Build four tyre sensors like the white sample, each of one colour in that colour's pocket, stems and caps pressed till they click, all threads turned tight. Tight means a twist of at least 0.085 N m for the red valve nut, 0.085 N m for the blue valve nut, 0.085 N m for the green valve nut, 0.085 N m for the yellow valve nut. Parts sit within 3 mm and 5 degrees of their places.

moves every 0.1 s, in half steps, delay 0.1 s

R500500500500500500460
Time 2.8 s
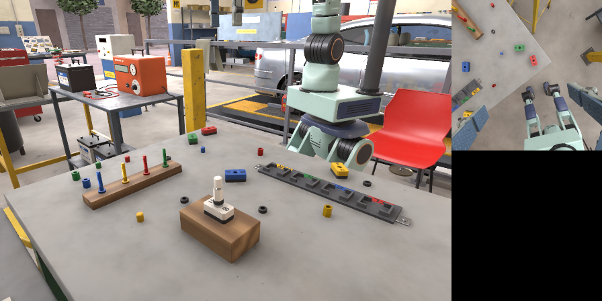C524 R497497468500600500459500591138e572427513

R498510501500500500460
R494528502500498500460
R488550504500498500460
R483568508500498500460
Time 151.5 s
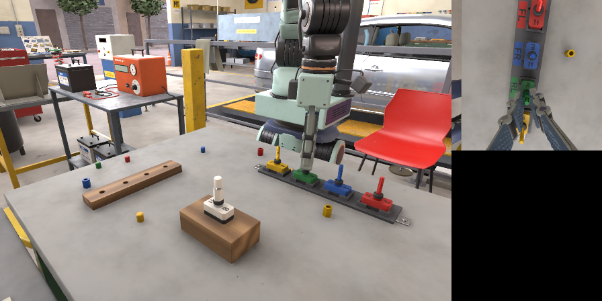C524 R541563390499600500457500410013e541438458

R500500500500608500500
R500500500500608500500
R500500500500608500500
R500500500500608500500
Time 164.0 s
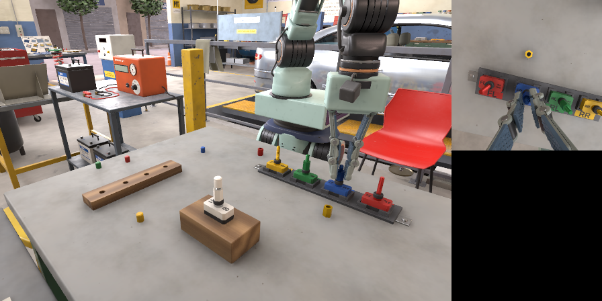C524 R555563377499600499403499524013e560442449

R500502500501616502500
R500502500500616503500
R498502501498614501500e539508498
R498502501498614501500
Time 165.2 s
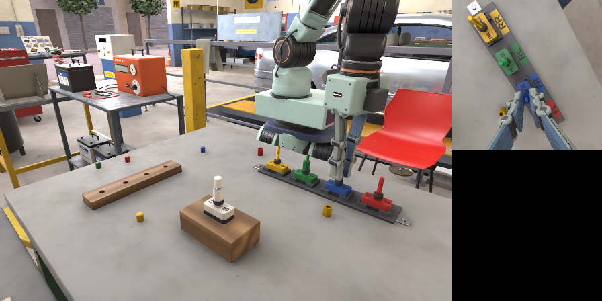C524 R555563377499600501586500551013e579447448

R500502500501500502511
hold
hold
hold
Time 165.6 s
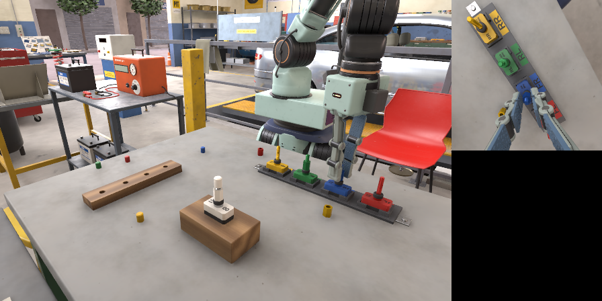C524 R555563377499600502587500550019e579448448

R500500500499472498500
R500500500499426498500
R499498498499396498500
R499500498500388500500
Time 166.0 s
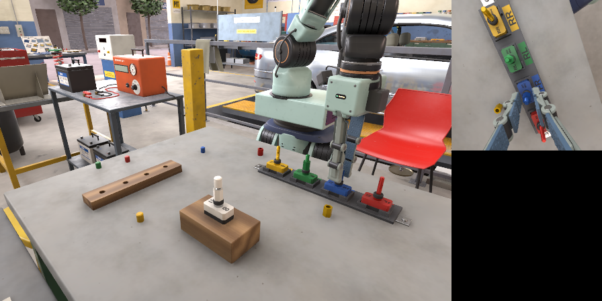C524 R555563377499600501570500571024e576446448

R500500500500386500500e472492503
R501500502502384499500
R500500500502384499500
R499498498499386498500
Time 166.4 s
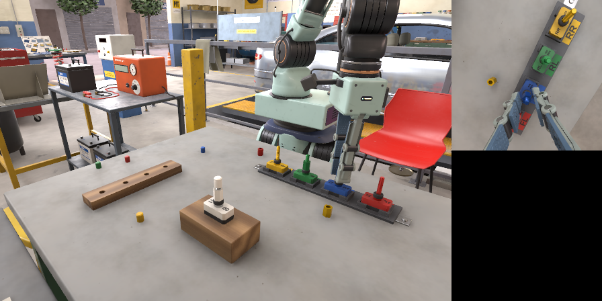C524 R555563377499600500492499600024e569444449

R502500499500386497500
R501500502502386499500
R500500500500384500500
R500498500500386500500
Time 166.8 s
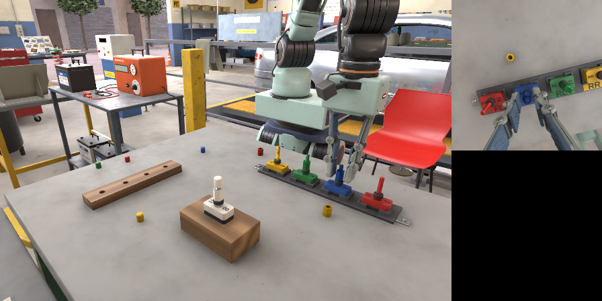C524 R555563377499600500425499566024e562443449

R500500500500386500500
R500500500500384500500e476500498
R500500500502386499500
R500500500502386499500
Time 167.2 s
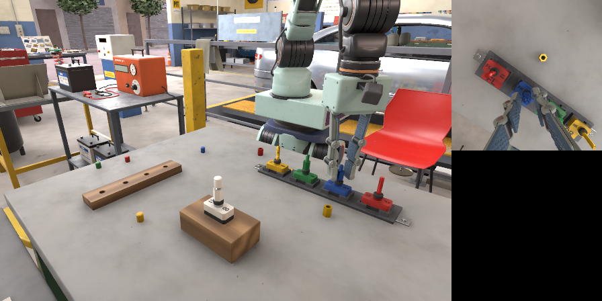C524 R555563377499600500403499474024e556442449

R498502501500384500500
R500500500500386500500
R500500500500386500500
R500500500500386500500
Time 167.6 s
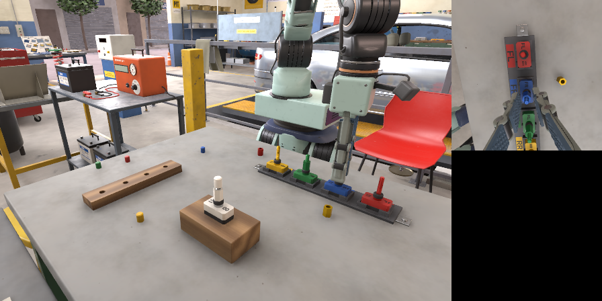C524 R555563377499600500457500410024e549443449

R500500500500386500500
R500500500500384500500e474504499
R500500500500386500500
R501500502502386499500
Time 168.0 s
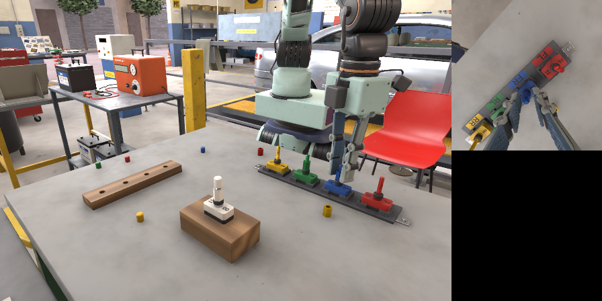C524 R555563377499600500542500409024e543444449

R500500500502410499500
R499500498500458500500
R500500500500490500500
hold
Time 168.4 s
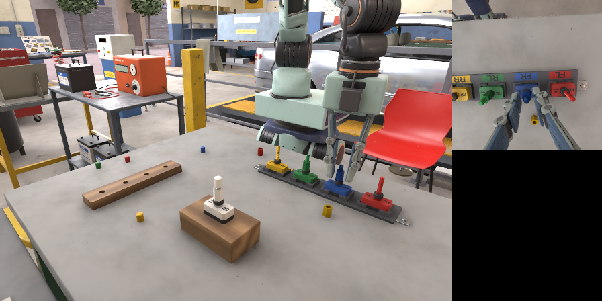C524 R555563377499600500587501450024e538445448

hold
R500500500500502500476
hold
hold
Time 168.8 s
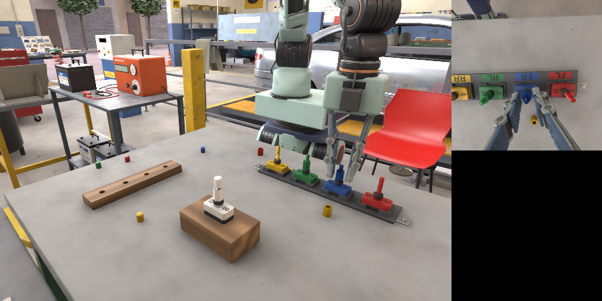C524 R555563377499600500587501451021e538445448

hold
hold
hold
R500500500500526500500
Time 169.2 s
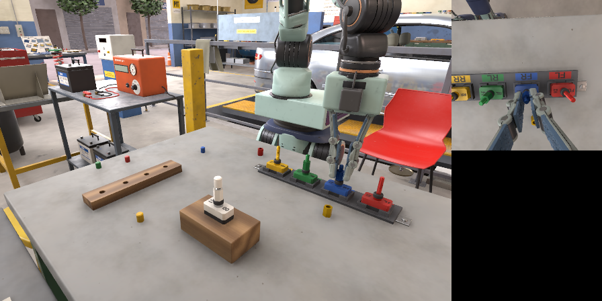C524 R555563377499600500587501450013e538445448

R500500500500572500500
R500500500498604501500
R500500500498612501500
R500500500500614500500
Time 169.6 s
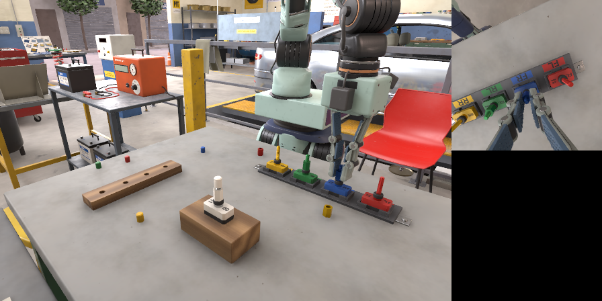C524 R555563377499600500555500417013e541444449

R500500500500614500500
R500500500500616500500e537496499
R500500500500614500500
R500500500501614502500
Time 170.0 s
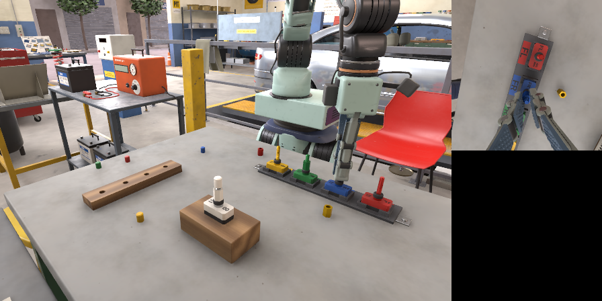C524 R555563377500600500472500404013e548443449

R500500500501614502500
R500502500498614501500
R500502500498614501500
R499502498500614500500
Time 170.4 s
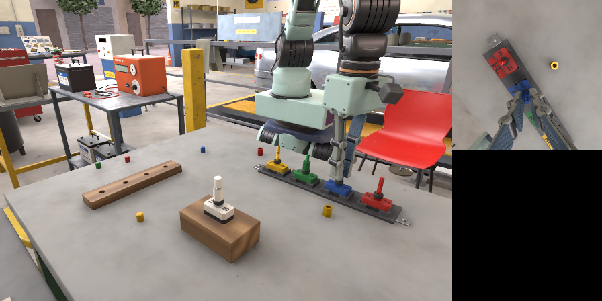C524 R555563377499600500413500450013e555442449

R499502498500616500500
R500502500500614500500
R500502500500614500500
R500502500501614502500
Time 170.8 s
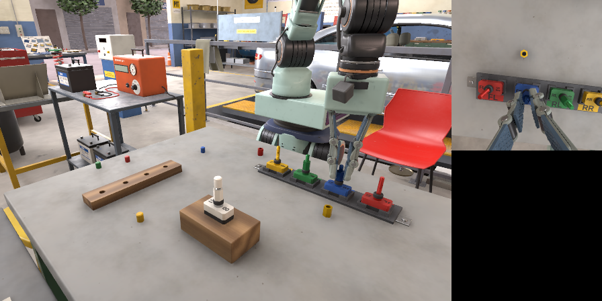C524 R555563377500600500411500545013e560443449

R500502500501616502500e539506498
R500502500500614500500
R500502500500614500500
R500502500501616502500
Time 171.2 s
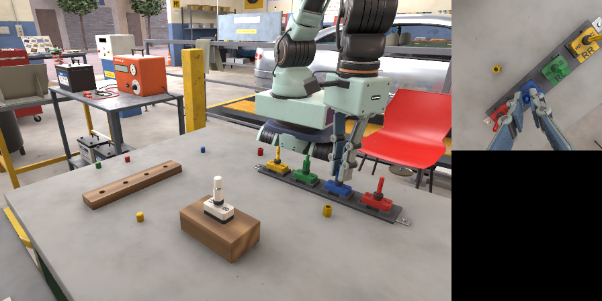C524 R555563377500600500466500594013e567444449

R500502500501616502500
R500502500498616501500
R498502501498614501500
R500502500500588500500
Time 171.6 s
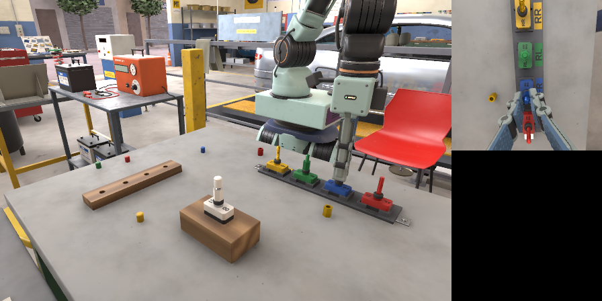C524 R555563377500600500559500581013e574446448

R500502500501542502500e520510497
R500502500501510502500
hold
hold
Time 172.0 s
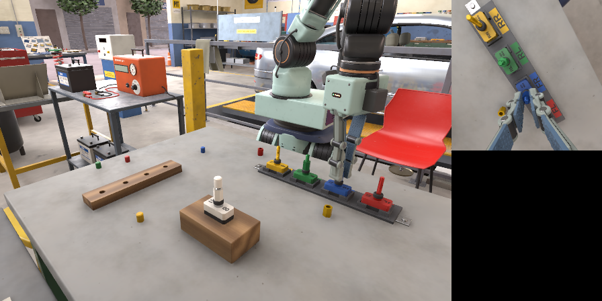C524 R555563377499600500586501551013e579447448

R500502500500500500511
hold
hold
hold
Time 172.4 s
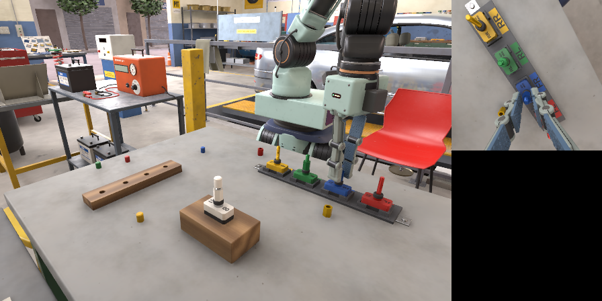C524 R555563377499600500586501550024e579447448

R500500500500474500500
R500500500500428500500
R500498500500396500500
R500498500502386499500
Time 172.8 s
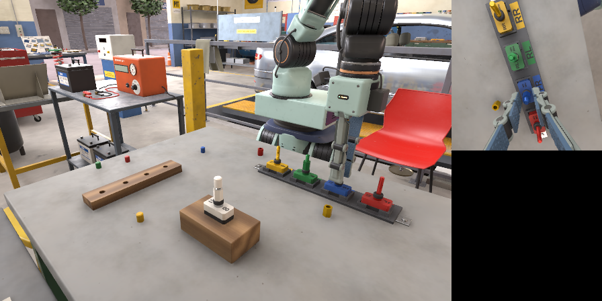C524 R555563377499600500571501571024e576446448

R500500500502386499500
R499500498500384500500
R500500500499386498500
R500500500502386499500
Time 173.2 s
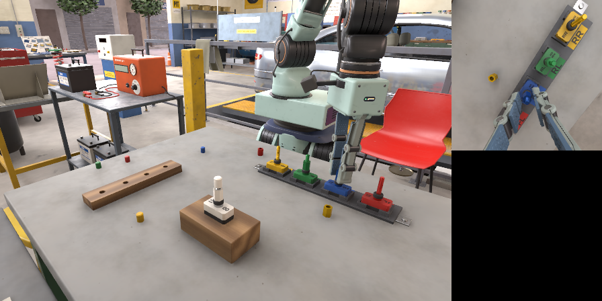C524 R555563377499600500481500598024e569444448

R498500501500386500500e476496501
R500500500500384500500
R501498502500386500500
R499498498502386499500
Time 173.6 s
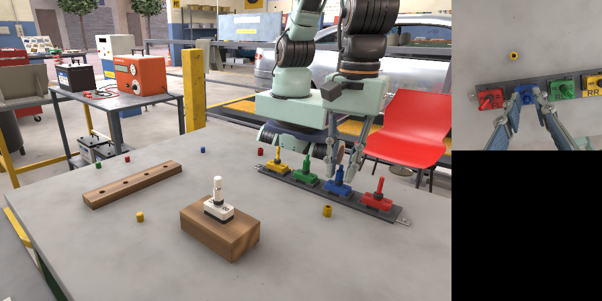C524 R555563377499600500412499548024e562443449

R500500500502386499500
R500502500500384500500
R500500500500386500500
R500500500500386500500
